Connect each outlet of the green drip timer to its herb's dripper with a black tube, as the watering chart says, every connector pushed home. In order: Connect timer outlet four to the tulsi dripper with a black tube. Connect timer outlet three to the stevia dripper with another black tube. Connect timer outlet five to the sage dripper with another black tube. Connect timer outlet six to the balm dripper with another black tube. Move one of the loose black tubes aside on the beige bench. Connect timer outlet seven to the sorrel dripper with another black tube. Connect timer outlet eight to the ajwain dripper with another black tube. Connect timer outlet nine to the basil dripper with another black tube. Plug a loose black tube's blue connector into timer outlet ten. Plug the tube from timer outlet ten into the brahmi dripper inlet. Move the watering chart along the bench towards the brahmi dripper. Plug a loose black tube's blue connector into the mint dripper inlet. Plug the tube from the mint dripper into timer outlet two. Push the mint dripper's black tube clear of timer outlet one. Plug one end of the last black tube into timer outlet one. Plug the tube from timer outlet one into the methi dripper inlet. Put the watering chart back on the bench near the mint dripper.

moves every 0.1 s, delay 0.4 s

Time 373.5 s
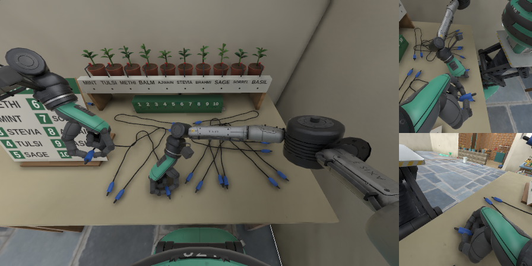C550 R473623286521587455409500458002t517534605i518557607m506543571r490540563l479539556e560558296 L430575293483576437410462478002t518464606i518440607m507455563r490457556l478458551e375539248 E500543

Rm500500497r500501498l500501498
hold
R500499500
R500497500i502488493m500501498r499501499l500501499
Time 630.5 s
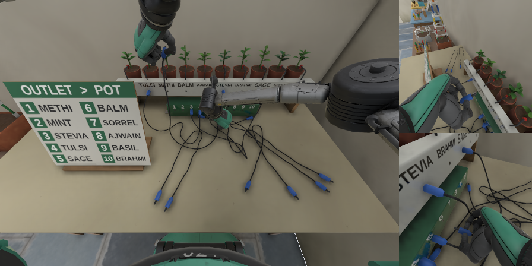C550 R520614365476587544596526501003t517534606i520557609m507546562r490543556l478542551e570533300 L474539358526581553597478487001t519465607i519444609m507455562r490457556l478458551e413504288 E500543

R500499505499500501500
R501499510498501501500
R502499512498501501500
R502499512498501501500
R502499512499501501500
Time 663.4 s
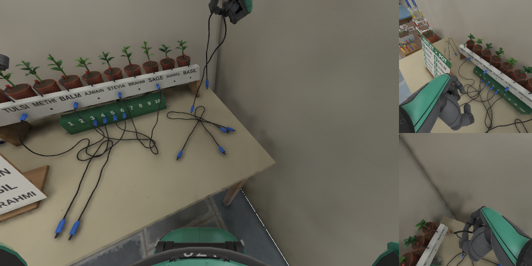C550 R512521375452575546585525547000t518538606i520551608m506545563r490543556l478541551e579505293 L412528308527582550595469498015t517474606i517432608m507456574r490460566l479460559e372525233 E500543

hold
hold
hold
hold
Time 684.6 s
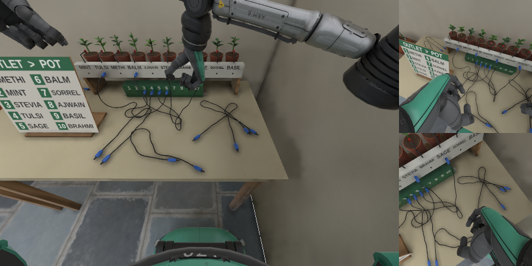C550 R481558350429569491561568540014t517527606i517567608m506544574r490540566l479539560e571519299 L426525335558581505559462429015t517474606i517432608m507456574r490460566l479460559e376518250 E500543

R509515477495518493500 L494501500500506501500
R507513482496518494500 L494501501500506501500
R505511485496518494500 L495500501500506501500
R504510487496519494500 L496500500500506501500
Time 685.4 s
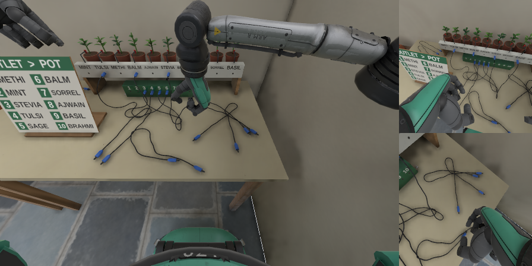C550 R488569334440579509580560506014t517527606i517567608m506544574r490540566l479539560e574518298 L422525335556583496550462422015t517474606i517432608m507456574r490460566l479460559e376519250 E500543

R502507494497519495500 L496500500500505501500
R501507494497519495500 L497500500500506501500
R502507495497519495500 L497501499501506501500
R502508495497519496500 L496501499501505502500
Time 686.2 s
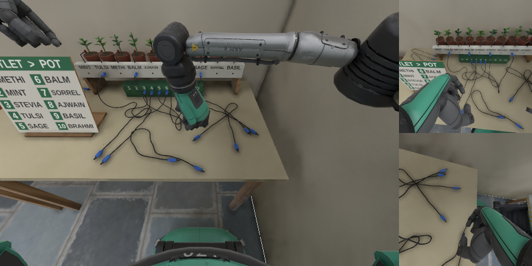C550 R491576328464588531577547457014t517527606i517567608m506544574r490540566l479539560e566519300 L419526335551585487538464414015t517474606i517432608m507456574r490460566l479460559e376519251 E500543

R500507497497519496500 L496501499501506501500
R500507497496518496500 L497501499501506501500
R500508498496518496500 L497501499500505501500
R499508498496519496500 L496501500500505501500
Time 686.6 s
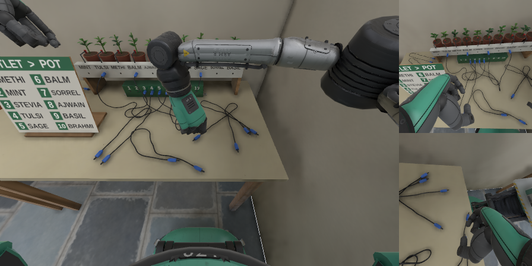C550 R492579327479591535565540436014t517527606i517567608m506544574r490540566l479539560e562520301 L417526335549586484532465412015t517474606i517432608m507456574r490460566l479460559e376519251 E500543

R499508498496519496500 L496501500501505501500
R499508497496518496500 L497501500501505502500
R500509497496518496500 L496501499501505502500
R500509497496519495500 L496501499501506501500
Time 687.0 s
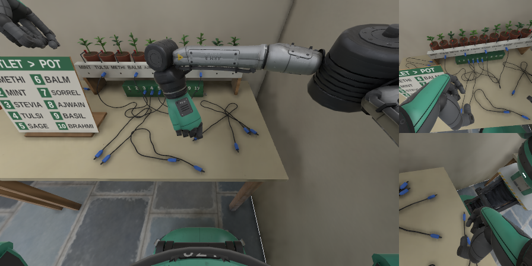C550 R493582326494594534548533418014t517527606i517567608m506544574r490540566l479539560e557523301 L415527334546587481525467409015t517474606i517432608m507456574r490460566l479460559e376520251 E500543

R499510497495518495500 L496501499501505501500
R498511497495518496500 L496501499501505501500
R498511497495518496500 L496501499501505501500
R498512496494518495500 L496501499501505501500
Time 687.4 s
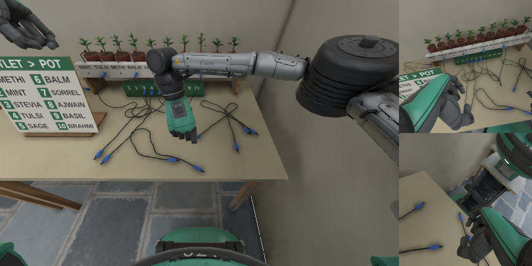C550 R493586324509595529525526407014t517527606i517567608m506544574r490540566l479539560e554526301 L414528334542588478519468407015t517474606i517432608m507456574r490460566l479460559e376520251 E500543

R498513496494518495500 L496501499501505501500
R498514496494518495500 L495502499501505501500
R498515495493517495500 L495502498501505501500
R497518493492517494500 L494502498501505501500
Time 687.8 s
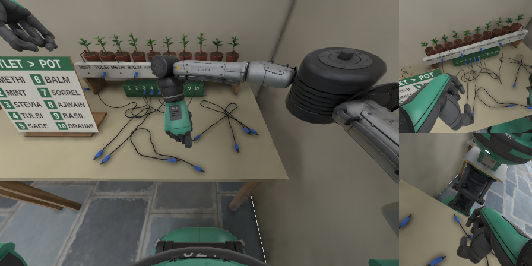C550 R493591322522596518501518402014t517527606i517567608m506544574r490540566l479539560e551530301 L412528334539589477512470405015t517474606i517432608m507456574r490460566l479460559e376520251 E500543

R496520491492516494500 L494503498501505501500
R495524489492515493500e490523496 L494504498501505501500
R495526487491513493500e488526494 L494503498502504501500
R496522488492509494500e488521494 L494502498501503500500
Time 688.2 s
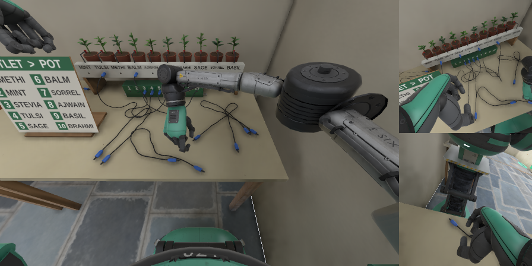C550 R492597320533594502476510403014t517527606i517567608m506544574r490540566l479539560e547535301 L410529333536590475506471404015t517474606i517432608m507456574r490460566l479460559e376521250 E500543

R497515492495505495500 L496501498501502500500
R498508495498502497500 L498501499
hold
hold
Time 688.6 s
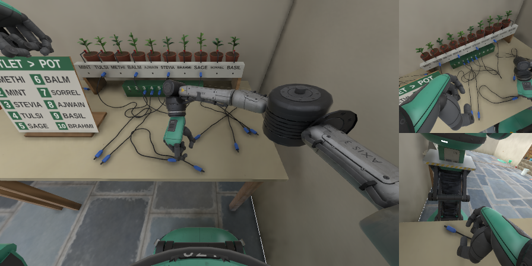C550 R491606314541590482456502410014t517527606i517567608m506544574r490540566l479539560e543544299 L407531333533591474499473404015t517474606i517432608m507456574r490460566l479460559e375521249 E500543

hold
R509506495
R518513490
R522517487
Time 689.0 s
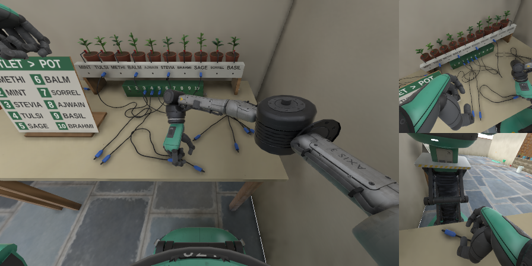C550 R490610312544586476452500412014t517527606i517567608m506544574r490540566l479539560e540548298 L405531332533591475498474404015t517474606i517432608m507456574r490460566l479460559e375522248 E500543

R521516488
R513515492
R504514497
R500510499
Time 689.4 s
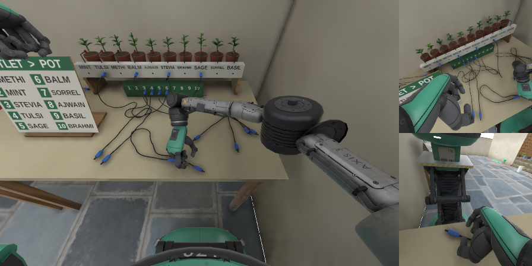C550 R494613310544587476452500412014t517527606i517567608m506544574r490540566l479539560e545549298 L406531332533591474498474404015t517474606i517432608m507456574r490460566l479460559e375522248 E500543

R499507500
R500503500
hold
hold
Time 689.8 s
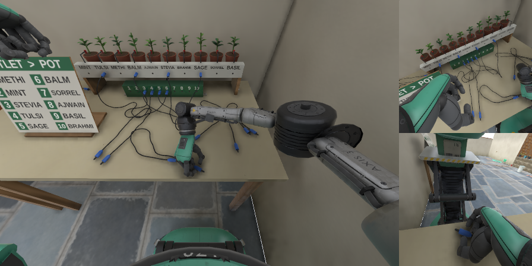C550 R499620307544587476452500412014t517527606i517567608m506544574r490540566l479539560e551552298 L406531332533591475498474404015t517474606i517432608m507456574r490460566l479460559e375522248 E500543

hold
R500501500
R500502500
hold
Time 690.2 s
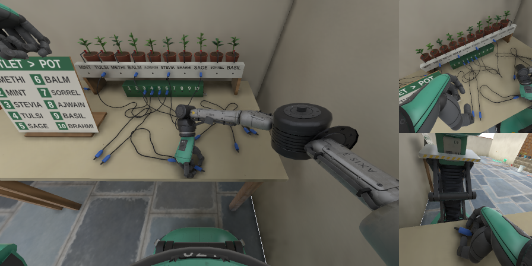C550 R499622306544587476452500412014t517527606i517567608m506544574r490540566l479539560e551552298 L406531332533591475498474404015t517474606i517432608m507456574r490460566l479460559e375522248 E500543

hold
Rt500505500i500495500
hold
hold
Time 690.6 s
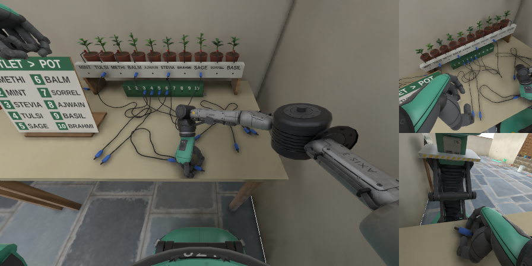C550 R499622307544587476452500412014t518527606i517567608m506544574r490540566l479539560e551553298 L406531332533591475498474404015t517474606i517432608m507456574r490460566l479460559e375522248 E500543

Ri501495500
hold
Rt499502500i500495500
Rt499503500i500496500
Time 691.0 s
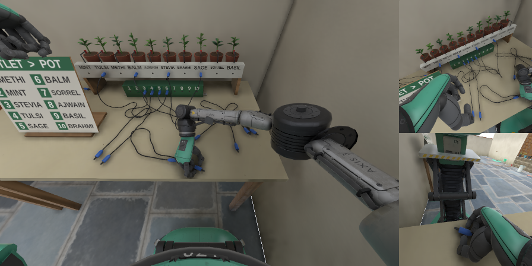C550 R499622307544587476452500412010t518529606i518564607m506544574r490540566l479539560e551553298 L406531332533591475498474404015t517474606i517432608m507456574r490460566l479460559e375522248 E500543

Ri500496500
Rt500502499i501497499
Rt500507497i501493496m500500497r500501498l500500498
Rt501512494i502488493r500500497
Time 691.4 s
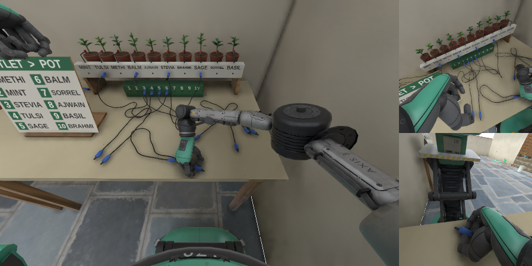C550 R499622307544587476452500412005t518532606i518559607m506544574r490540566l479539560e551553298 L406531332533591475498474404015t517474606i517432608m507456574r490460566l479460559e375522248 E500543

Rt501512494m500500497l501500497
Rm500500497r500500497
Rt501512495i502489494m500500497r500500497l501501498
Rm500500497l500500498
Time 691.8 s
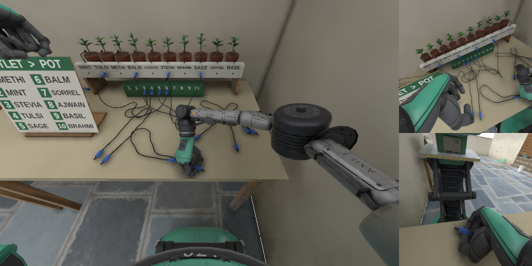C550 R499622306544587476452500412003t518533606i519558607m506544574r490540565l479540559e551553298 L406531332533591475498474404015t517474606i517432608m507456574r490460566l479460559e375522248 E500543

Rm500500497r500500497l500500498
hold
Rm500500497r500500497l500501498
hold
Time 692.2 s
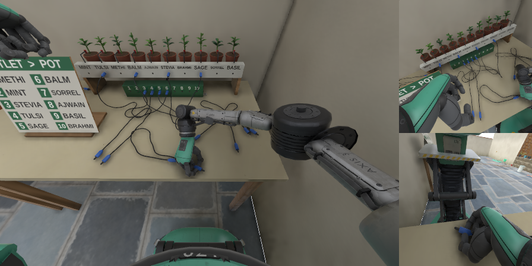C550 R499622307544587476452500412002t518534605i519557607m507544569r490540562l479540556e551553298 L406531332533591475498474404015t517474606i517432608m507456574r490460566l479460559e375522248 E500543

Rm500500497r499501498l500501498
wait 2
R500497500m500501499r500501499l500501499
R501494500
R501488500t501510495i502490495r500502499
R500484500t500506497i501493497l500500499 L501502500500499499500
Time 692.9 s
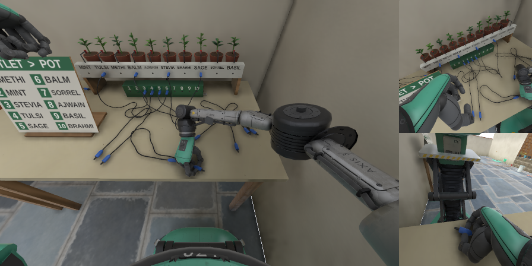C550 R499622307544587476452500412002t518534606i519557607m507544564r490541557l478541552e550553298 L406531332533591475498474404015t517474606i517432608m507456574r490460566l479460559e375522248 E500543

R499482506502500499500t501504498i501494498 L503511502499496496500
R499481513504500498500i501494497 L507522504497493492500
R501481519505500497500 L512531504497491488500
R503481521507500497500 L518536503498490486500
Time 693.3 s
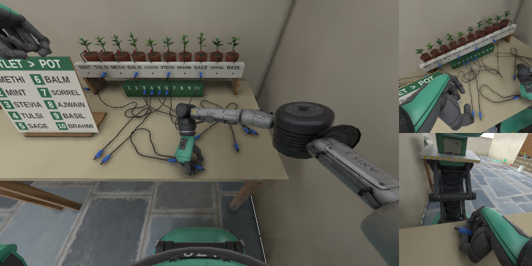C550 R499619307544587476452500412002t518534606i519557607m507545563r490542556l478542551e552551298 L406531332533591474498474404015t517474606i517432608m507456574r490460566l479460559e375522248 E500543

R506484521509500496500 L525538500500490487500
R509487519510500495500 L530538496501490488500
R512491517510500495500 L534536492502492489500
R513493516510499496500 L535535491503494491500
